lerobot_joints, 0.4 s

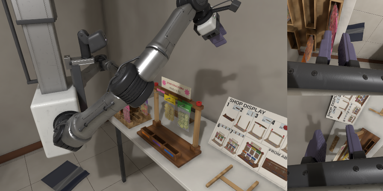R joints 140 34 -101 56 -82 86 65, 611 -330 659, 71 0 -71, -49 -72 -49, 38. L joints 105 54 -100 133 98 -86 5, 378 208 190, 0 0 -100, -95 -30 0, 16. Torso joints 188. Camera 120 -941 801, 27 86 -44, 94 -32 -4
{"right_j1.pos": 140.1, "right_j2.pos": 34.2, "right_j3.pos": -100.6, "right_j4.pos": 56.2, "right_j5.pos": -82.2, "right_j6.pos": 86.2, "right_j7.pos": 65.0, "right_grip.pos": 40, "left_j1.pos": 104.6, "left_j2.pos": 54.1, "left_j3.pos": -99.8, "left_j4.pos": 132.7, "left_j5.pos": 97.7, "left_j6.pos": -85.5, "left_j7.pos": 4.9, "left_grip.pos": 17, "t1.pos": 187.8}

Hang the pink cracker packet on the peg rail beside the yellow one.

{"right_j1.pos": 140.1, "right_j2.pos": 34.2, "right_j3.pos": -100.6, "right_j4.pos": 56.1, "right_j5.pos": -82.2, "right_j6.pos": 86.2, "right_j7.pos": 64.9, "right_grip.pos": 40, "left_j1.pos": 104.2, "left_j2.pos": 54.1, "left_j3.pos": -100.1, "left_j4.pos": 132.9, "left_j5.pos": 97.0, "left_j6.pos": -85.2, "left_j7.pos": 5.1, "left_grip.pos": 17, "t1.pos": 187.7}
